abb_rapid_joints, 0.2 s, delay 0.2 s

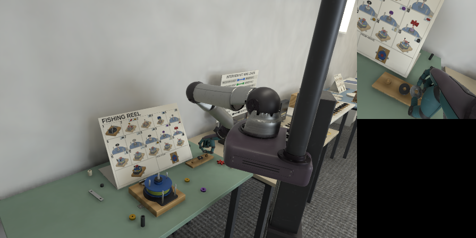R joints 29 97 -52 88 -48 -78 71, 353 -378 51, 11 27 -96, 93 -38 0, 18, tips 17 23 107, 17 68 108, 6 44 65, -10 41 57, -21 40 52. Torso joints 939. Base. Camera 17 857 732, 36 -86 -35, -91 -41 6
MoveAbsJ [29.0,97.0,-51.9,87.9,-48.1,-77.8,70.6], vmax, fine, tool0;
g_MoveTo 18.3;
Set_thumb [16.7,22.8,107.3];
Set_index [17.0,68.4,108.1];
Set_middle [6.3,43.8,64.5];
Set_ring [-9.6,40.9,57.2];
Set_little [-21.2,40.3,52.0];
Set_torso [938.8];
Set_base [0.0,0.0,0.0];

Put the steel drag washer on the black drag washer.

MoveAbsJ [15.1,90.0,-47.3,106.7,-43.1,-78.1,65.6], vmax, fine, tool0;
g_MoveTo 3.6;
Set_thumb [16.6,28.2,105.3];
Set_index [18.0,62.0,105.4];
Set_middle [6.3,44.8,62.7];
Set_ring [-10.6,41.8,56.4];
Set_little [-21.4,41.7,50.7];
Set_torso [940.4];
